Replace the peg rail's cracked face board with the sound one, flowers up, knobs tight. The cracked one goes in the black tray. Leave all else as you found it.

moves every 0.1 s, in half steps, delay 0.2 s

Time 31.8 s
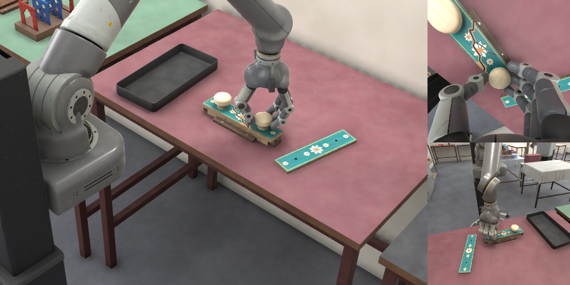C538 R539776627500600500596500526043t500468676i530525677m500534678r470524677e475639595

R502500500500388502500
R502500500500388502500
R500500500500388502500
R500500500500388502500
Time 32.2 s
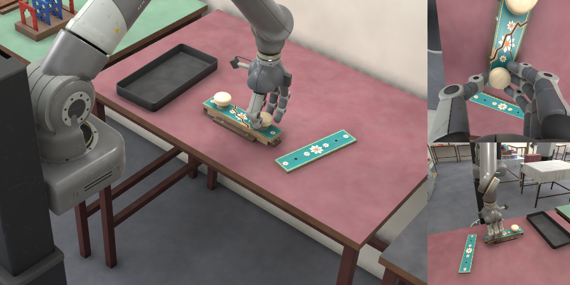C538 R540776627500600500541500591043t500468676i530525677m500534678r470524677e482636587

R500500500500388500500e525500470
R500500500500388500500
R500500500500386502500
R502500502500388502500
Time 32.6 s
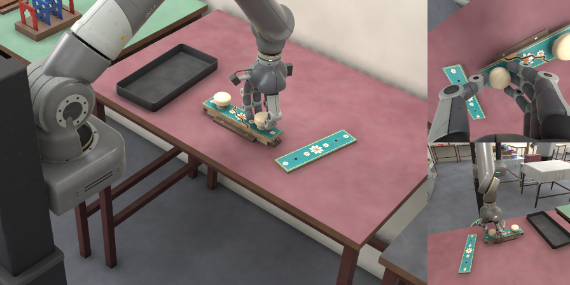C538 R540776627501600500457500590043t500468676i530525677m500534678r470524677e489636580

R500500502500388500500
R500500502500388500500
R500500502500388500500
R500500502502392500500
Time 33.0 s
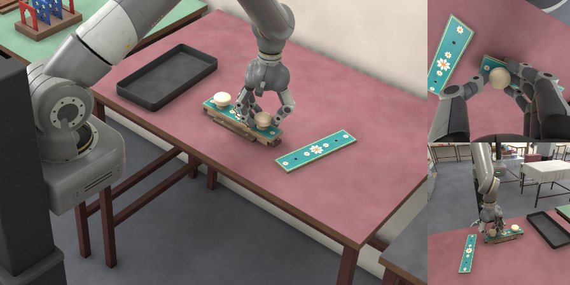C538 R540776627500600500403500525043t500468676i530525677m500534678r470524677e495637573

R500500500500408500500
R500500500500430500500e509504488
R500500500500458500500
hold
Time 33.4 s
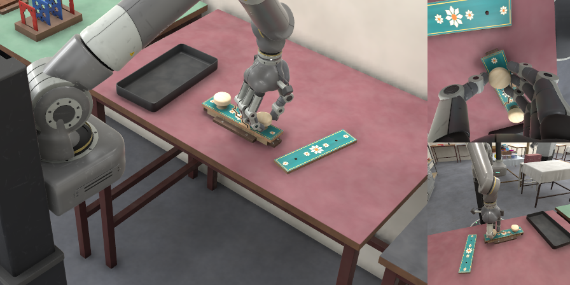C538 R540776628500600500413500451043t500468676i530525677m500534678r470524677e501640567

R500500500
hold
Rt500506499m500492498
Rt500502499m500497499
R498500498500504500500t500499500m500501500
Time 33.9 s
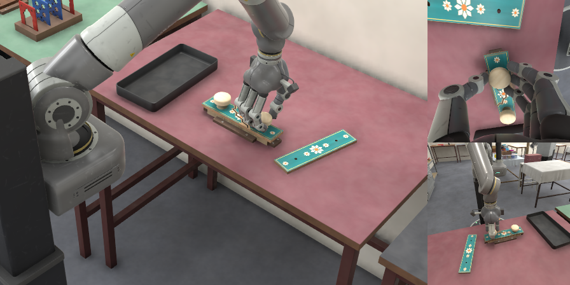C538 R540776628500600500419500441043t500468676i530525677m500534678r470524677e501640566

R496500497500512500500t500498500i500502500m500502500r500502500
R496500497500520500500t500497500i500504500m500503500r500504500
R498500500500536500500t500496500i500505500m500504500r500505500
R500500500500556500500t500493500i500510501m500505500r500511501
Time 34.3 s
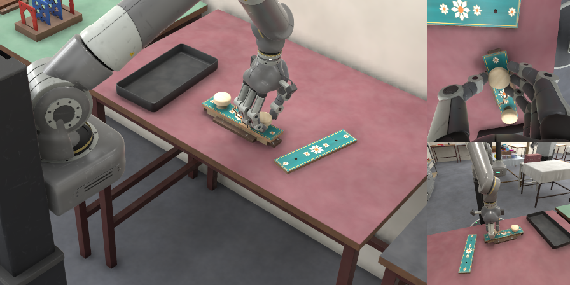C538 R540776627500600500416500446046t500466676i530526677m500535678r470525677e501639566

R500500500500582500500t500493500i500509501m500502500r500510501
R500500500500602500500t500497500i500507501r500508501
R500500502500610500500i500504500m500499500r500504500
R500498502500610500500i500502500r500502500
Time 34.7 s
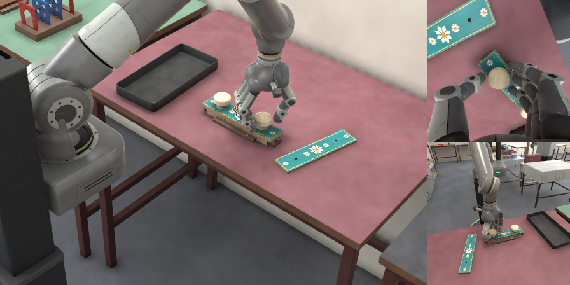C538 R540776627500600500400500495057t500459676i530535678m500539678r470535678e498638569

R500498500498610500500
R500500500498612500500r500501500
R500500500500612498500
R502500500500610498500
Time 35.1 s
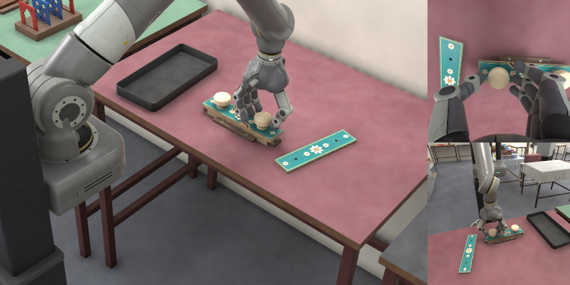C538 R540776627500600500431500573056t500459676i530538678m500538678r470537678e493637575

R500500498500612500500e468500536
R500500500500612500500
R500500500500610500500
R500500498500612500500
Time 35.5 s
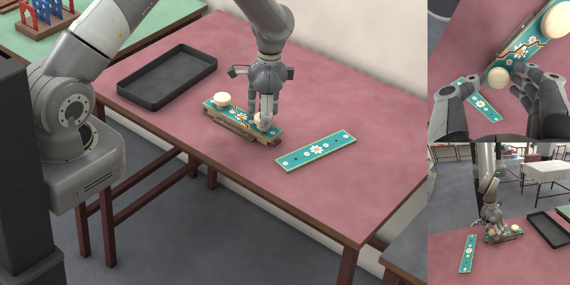C538 R540776627500600500511500599056t500459676i530538678m500538678r470538678e486636583

R500500498500612500500
R500500500500610500500
R500498500500610500500
R500498500500612500500
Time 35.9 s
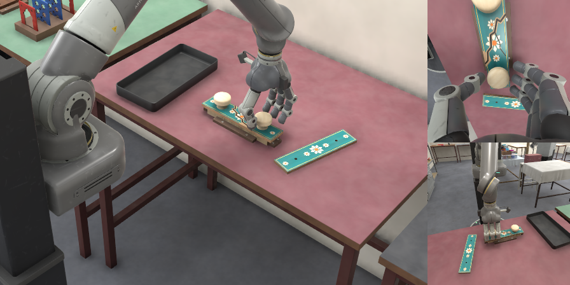C538 R540776627500600500583500555056t500459676i530538678m500538678r470538678e480637590

R498500498498612500500
R498502498498610500500
R500500500500610500500
R500500500500610500500e463526539
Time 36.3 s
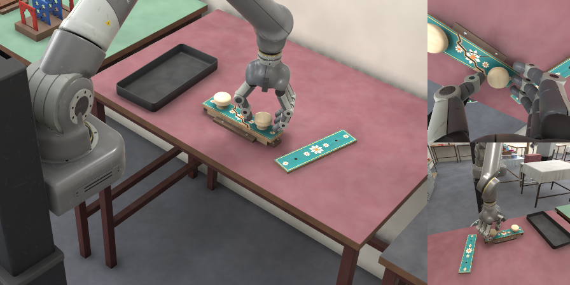C538 R540775627500600500596500472056t500459676i530538678m500538678r470538678e473640598

R500500500500612498500
R498500502498610498500
R498500500500610500500
R500500500500612500500
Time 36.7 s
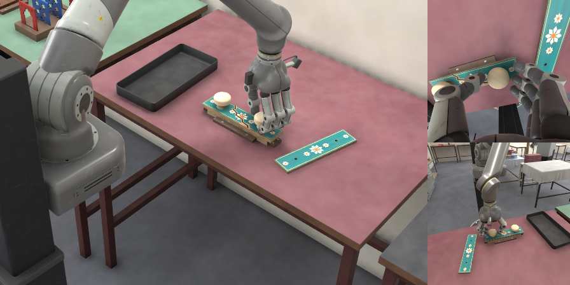C538 R540775627500600500541500409056t500459676i530538678m500538678r470538678e465645606

R500502498500612500500
R500500500500612500500
R500500500498610500500
R500500500498610500500
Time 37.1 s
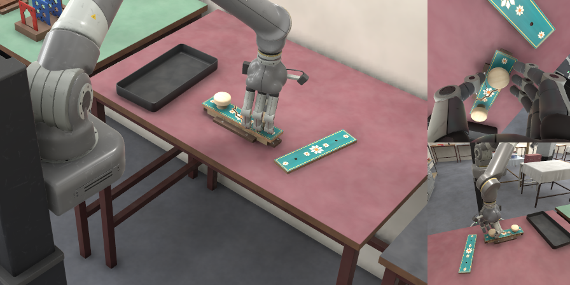C538 R539775627500600500457500410056t500459676i530538678m500538678r470538678e458653613

R500502500500608500500
R500500500500606500500
R500500500500594500500
R500500500500574500500
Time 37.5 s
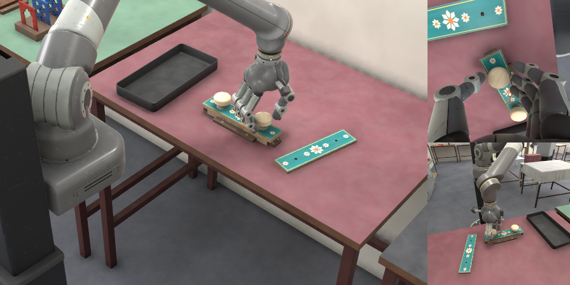C538 R539775627500600500402500483056t500459676i530538678m500538678r470538678e450665620

R500500500500546500500
hold
hold
Rt500502500i500499500m500498500r500498500
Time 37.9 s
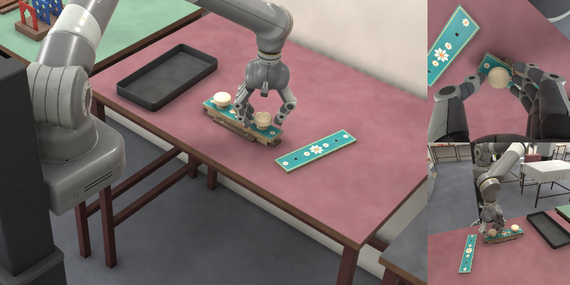C538 R540775627500600500402500520056t500459676i530538678m500538678r470538678e448669622

Rt500510500i500495500m500495500r500495500
R500500500500498500500t500506500m500495500
R500500500500496500500t500505500i500495500m500495500r500495500
R502500500500492500500t500499500i500496500m500495500r500495500
R502500500500484500500i500496500m500495500r500495500
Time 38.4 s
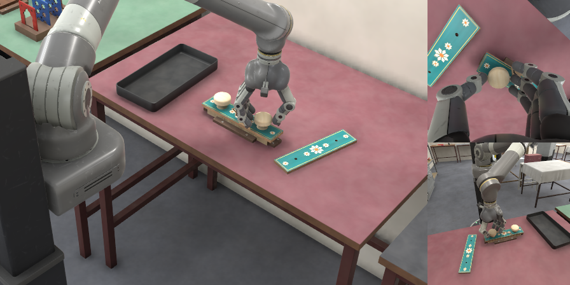C538 R540775627500600500402500519047t500465676i530534678m500535678r470534678e448669622

R502500498500464500500t500509498m500496499r500497499
R502500498500444500500t500519495i500494498m500492498r500494498
R502500500500420500500t500526491i500491497m500488496r500491497
R500500502500400500500t500520493i500493498r500493498e516464483
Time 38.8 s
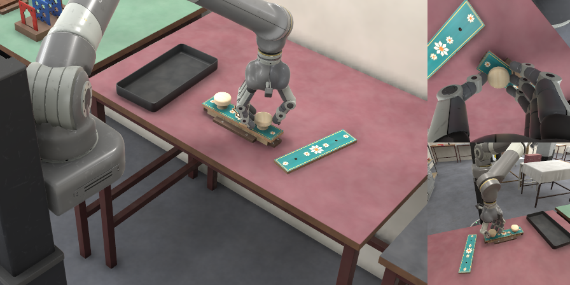C538 R540775628500600500400500504045t500465676i530530678m500533679r470529678e450667621

R498500502500392500500t500516495i500495499m500482496r500495499
R496500501500390500500t500510497i500498500m500483497r500499500
R498500500500390500500t500508499i500499501m500484498r500501501
R498500498500388500500t500507499i500501501m500485497r500502501
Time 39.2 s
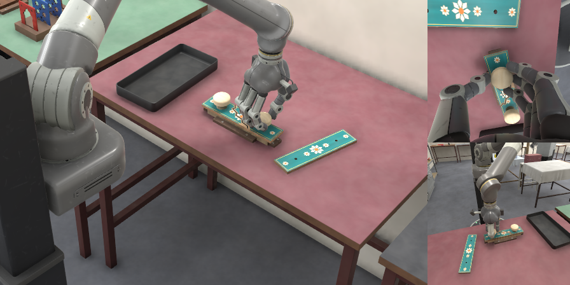C538 R540775628500600500422500437042t500473674i530523676m500538679r470521675e454659617

R498500498500386500500t500506499i500502501m500486498r500503501
R500500498500386500500t500505499i500503501m500488498r500503501
R501500496500386500500t500504499i500503501m500489498r500503501
R501500496500386502500t500504499i500503501m500491498r500503501
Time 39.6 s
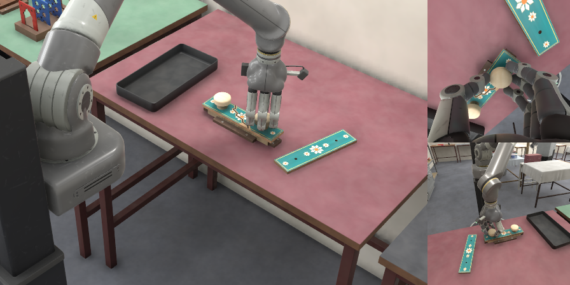C538 R539775628500600500498500400043t500470675i530523676m500536679r470523676e460650611

R501498496502388502500t500504499
R500500498502386500500i500502500m500490498
R500500500500386500500t500506499i500501500
R500498500500386502500t500507498
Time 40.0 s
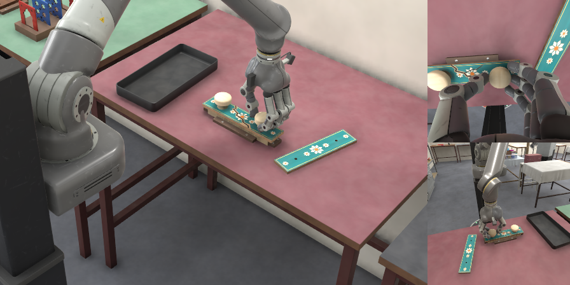C538 R539775627500600500575500434043t500468676i530526678m500534678r470526677e468643603

R500500500500386502500t500508498i500499500m500490498e531486468
R500500500502386500500t500508498m500489498r500499500
R498500500500388502500
R500500500500386502500
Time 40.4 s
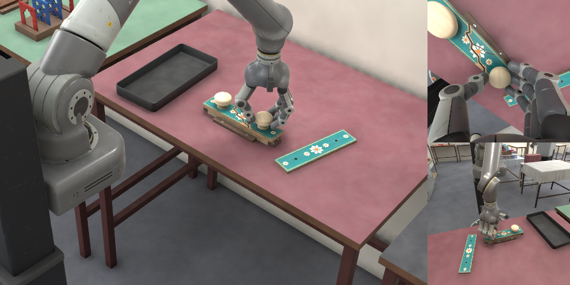C538 R540775627500600500598500517043t500468676i530527677m500534678r470526677e475638595

R500500500500386502500m500490499
R500500500500386500500
R500500500500388500500t500506499m500491498r500501500
R500500500500388502500t500505499
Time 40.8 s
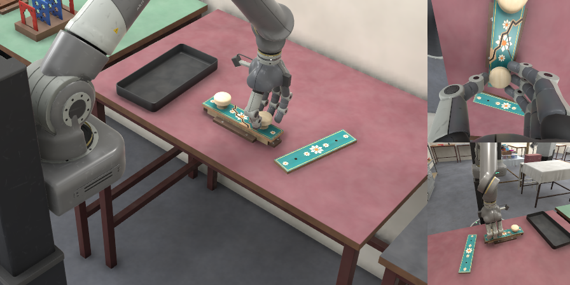C538 R540775627500600500549500587043t500469676i530526677m500535679r470525677e482636587

R500500500500386502500i500501500
R500502500500386500500t500505499
R500500500500388500500m500491498e526504473
R500500502500386502500m500490498
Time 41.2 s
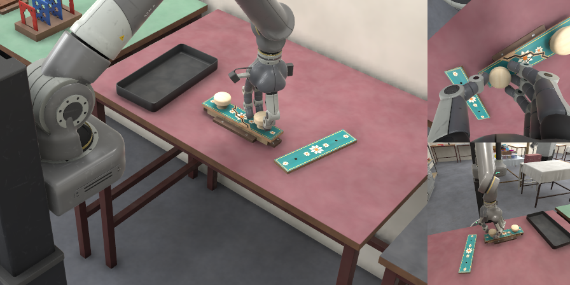C538 R540775627500600500464500593043t500468676i530526677m500535679r470526677e489636579

R500500502500386502500
R500500500500388502500t500506499
R500500500502394500500
R500498502502402500500
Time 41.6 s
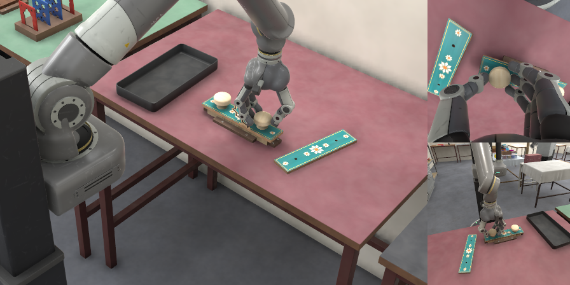C538 R540775627500600499405500531043t500468676i530527677m500534679r470526677e495637572

R500496500500420500500
R500494500500438500500
R500494500500458500500m500492498
R500496500500478500500
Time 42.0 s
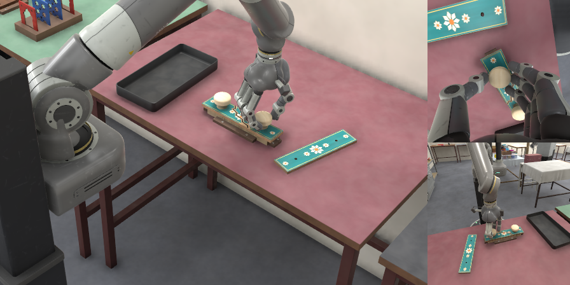C538 R540775628500600500409500459043t500468676i530527677m500534679r470526677e500639567

R500498500500492500500
R500498500500498500500t500504499i500501500r500501500
Rt500502499i500502500m500493498r500502500
hold
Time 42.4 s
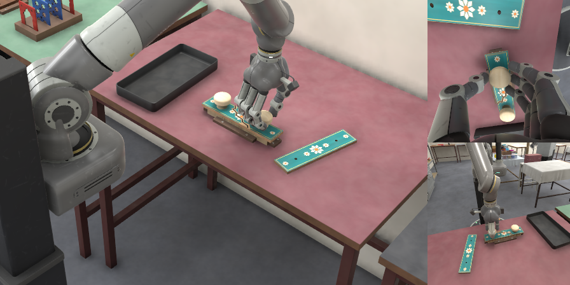C538 R540774628500600500420500440043t500468676i530527677m500534679r470526677e501639565

Rt500503499
Rt500505499i500499500m500493499
Rt500508498i500498500m500492499r500498500
Rt500510498i500497500m500491499r500497500
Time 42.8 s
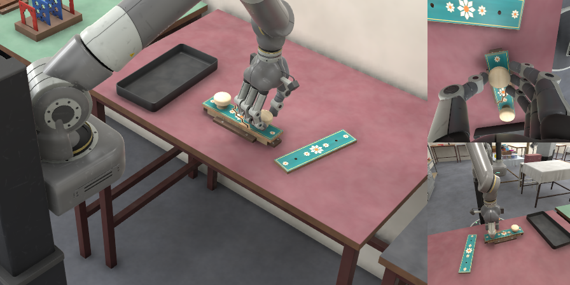C538 R540774628500600500420500440044t500467676i530529678m500534678r470528677e501639565

Rt500509498m500490498
Rt500505499i500501500m500491498r500501500
Rt500503499m500493498
R500494500500504500500t500502499
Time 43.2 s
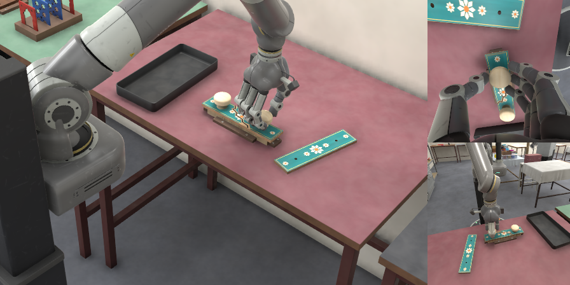C538 R540774628500600500420500440043t500469676i530526677m500535679r470526677e501639565

R500486500500510500500m500492498
R504484503500528500500
R507488507500552500500t500505499m500492498
R510494510500578500500t500507499i500499500r500499500e482496529
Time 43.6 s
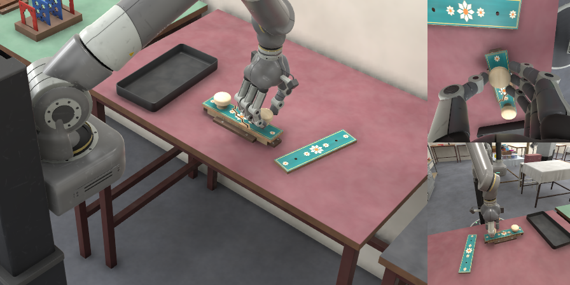C538 R540772628500600500416500446044t500467676i530528678m500534678r470528677e500638565

R514496511500598500500t500509498i500498500m500490498r500498500
R514498511500606500500t500510498r500497500
R516498511500610500500t500510497i500497499m500489497
R516500511500612500500m500489497r500498499
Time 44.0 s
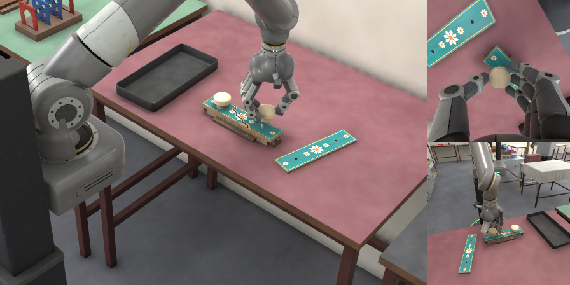C538 R543770630500600500400500507043t500468676i530527678m500534678r470527677e497637570

R514500513500612500500t500508498m500489498
R514500511500612500500t500506499i500501500m500490498r500501500
R516500511498612498500
R516500511498612498500
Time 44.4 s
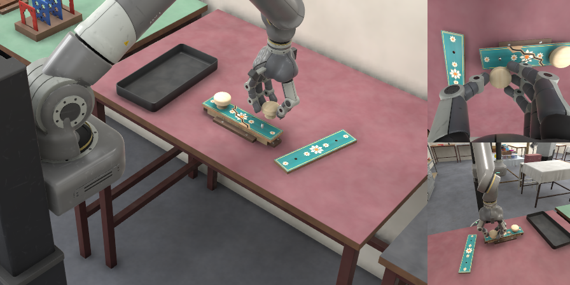C538 R546770633500600500450500587043t500469676i530525677m500535679r470524677e492639579

R514500513500612500500t500506499m500489498
R514498511502610500500t500505499
R516500511500612498500m500490498
R516500513500612498500
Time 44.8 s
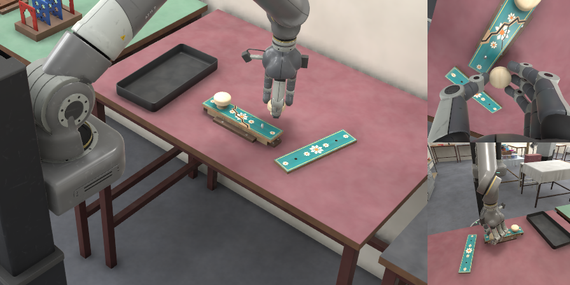C538 R549770635500600500524500597043t500469676i530526677m500535679r470526677e489641585

R514500513500612500500m500491498e477522540
R514500511500612500500t500505499i500501501
R516500513500612498500
R516502511500612498500r500501500
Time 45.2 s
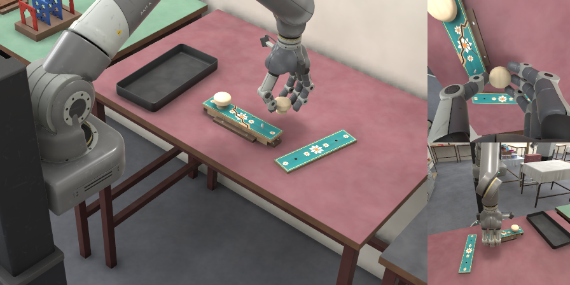C538 R553770638500600500590500544043t500468676i530526677m500535679r470526677e484645593

R514504511500610500500t500504499
R512522511500598500500
R511546508500582498500
R507554506500550498500
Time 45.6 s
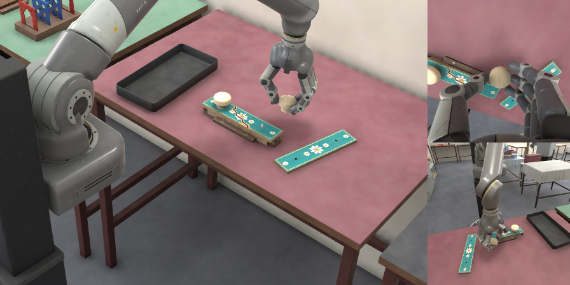C538 R556771641500600500593500462043t500468676i530527678m500535679r470526677e481652601

R504546501500516498500
R500534498t500505499m500490498
R500522500
R500512500502500500500t500503499i500501500m500492498r500501500
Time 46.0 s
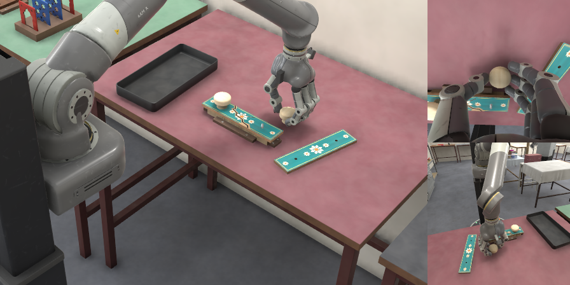C538 R557782642500600499576500435043t500468676i530527678m500535678r470526677e481661605

Rm500493499
Rm500492499
hold
R500500500500502500500m500493499
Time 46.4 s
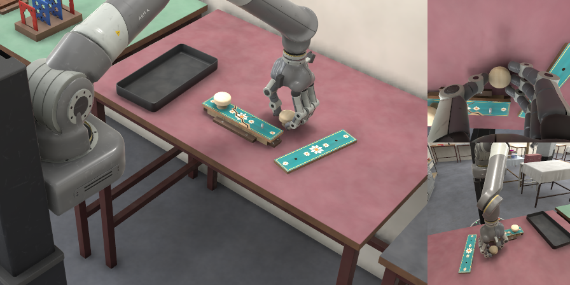C538 R557784642500600500576500435044t500467676i530528678m500534678r470527677e482663605

Rt500502500m500497500
Rt500499500m500501500
Rt500498500i500502500m500502500r500502500
Rt500497500i500504500m500503500r500504500
Rt500496500i500505500m500504500r500505500
Rt500492499i500510500m500507499r500510500
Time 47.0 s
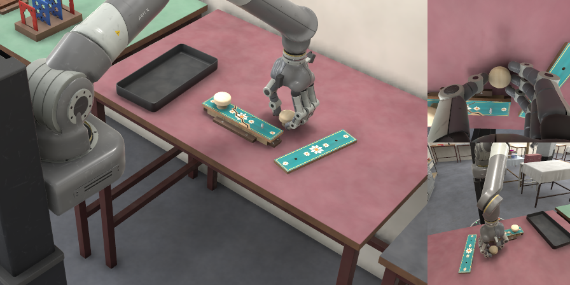C538 R557784642500600500576500435046t500466676i530528678m500536679r470528677e482663605

Rm500503499
hold
Rt500498500m500499500r500503501
hold
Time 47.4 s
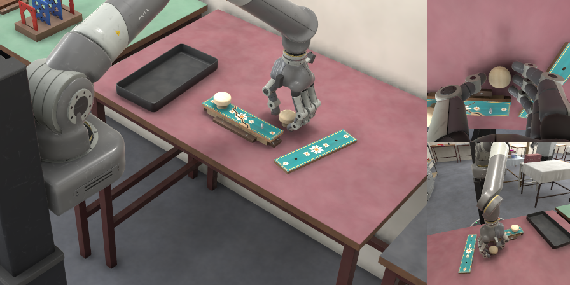C538 R557784642500600500576500435058t500460676i530537678m500541678r470536677e482663605

hold
R500498500
R500490500
R500478500
R498458500
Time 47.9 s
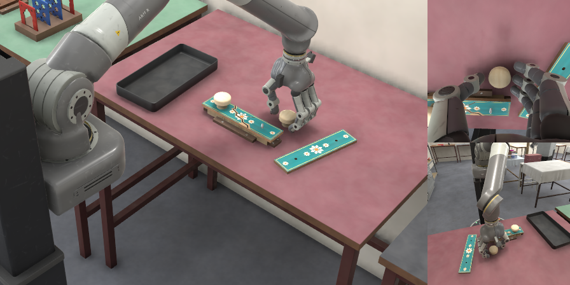C538 R557784642500600500576500435059t500458676i530539678m500540678r470540678e482663605

R496440499500504500500
R479430504498532500500
R455432509498566502500
R440456514500588500500
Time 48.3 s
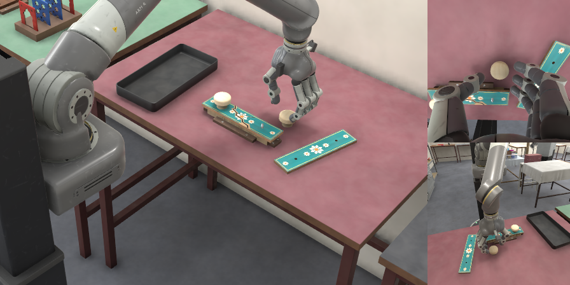C538 R557773642501600500573500431059t500458676i530539678m500540678r470540678e480657604

R434482513500600500500
R432498512498604502500e421504537
R430502514498604502500e419512536
R430502514500604500500e418514532
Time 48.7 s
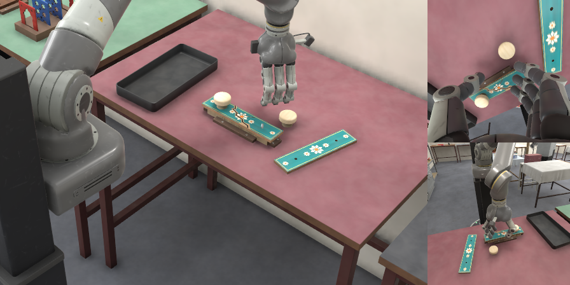C538 R543765644500600501512500401059t500458676i530539678m500540678r470539678e465650608

R432500512500604500500
R432500512500604500500
R432502512498604500500
R436504511498598502500
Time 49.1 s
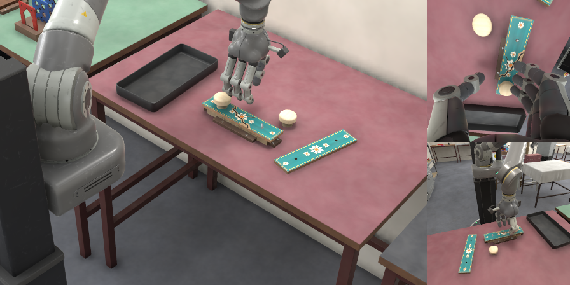C538 R528765647500600501436501423059t500458676i530539678m500540678r470539678e447652616

R443514511500586502500
R460526508500564500500
R479538504500532500500
R494542501
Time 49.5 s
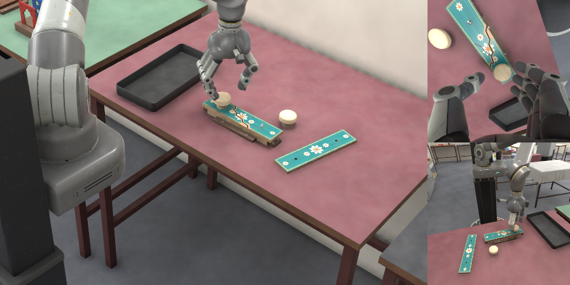C538 R514767650500600500401500483059t500458676i530539678m500540678r470539678e430658620

R500536498500500502500
R502524500
R500510500500500500500
hold
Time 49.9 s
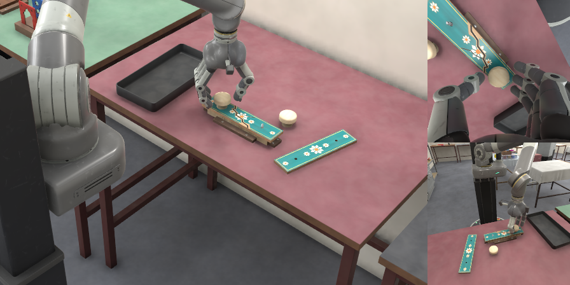C538 R513776650500600500400500491059t500458676i530539678m500540678r470539678e428664622

hold
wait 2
Rt500507500i500493500m500493500r500492500
R498500500t500512500i500488500m500488500r500488500
R498500502500498500500t500512500i500488500m500488500r500487500
